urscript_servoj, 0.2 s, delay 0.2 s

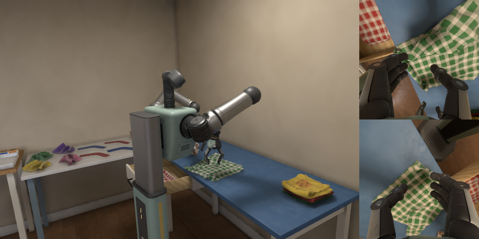R joints 116 15 -115 129 -59 13 61, 345 -41 968, -8 1 -100, -76 64 7, 49, tips 0 -34 145, 23 32 147, 0 32 147, -23 33 147. L joints 120 37 -120 134 -66 10 -25, 386 166 984, -1 0 -100, 89 -46 -1, 48, tips 0 34 145, 23 -32 147, 0 -32 147, -23 -33 147. Torso joints 752. Base. Camera -669 -1098 1559, 57 80 -21, 81 -59 -5
servoj([2.0275, 0.2695, -2.0049, 2.2479, -1.0287, 0.2285, 1.0574]) # right
rq_move(156) # right
set_thumb([0.000, -0.034, 0.145]) # right
set_index([0.023, 0.032, 0.147]) # right
set_middle([0.000, 0.032, 0.147]) # right
set_ring([-0.023, 0.033, 0.147]) # right
servoj([2.0942, 0.6527, -2.0897, 2.3375, -1.1570, 0.1760, -0.4411]) # left
rq_move(157) # left
set_thumb([0.000, 0.034, 0.145]) # left
set_index([0.023, -0.032, 0.147]) # left
set_middle([0.000, -0.032, 0.147]) # left
set_ring([-0.023, -0.033, 0.147]) # left
set_torso([0.752])
set_base([0.000, 0.000, 0.0000])

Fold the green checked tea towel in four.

servoj([1.9924, 0.2608, -2.0316, 2.2093, -1.0233, 0.1687, 1.2474]) # right
rq_move(155) # right
servoj([2.0877, 0.6022, -2.0923, 2.1869, -1.1585, 0.2210, -0.6736]) # left
rq_move(156) # left
set_ring([-0.023, -0.032, 0.147]) # left
set_base([0.000, 0.000, 0.0002])
